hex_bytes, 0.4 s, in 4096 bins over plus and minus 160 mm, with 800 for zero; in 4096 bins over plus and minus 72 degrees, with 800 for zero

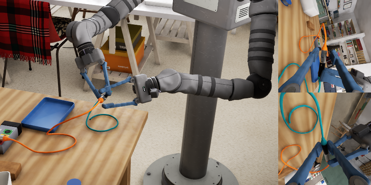R -100 799 1333, 40 71 -58, 89 -46 5, 17. L -92 780 1272, -94 13 -32, -25 -89 38, 36. Camera 1689, 2 51 86, 100 -4 0

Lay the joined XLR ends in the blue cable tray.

800800800800800800FF28057F67CE800800800AD0
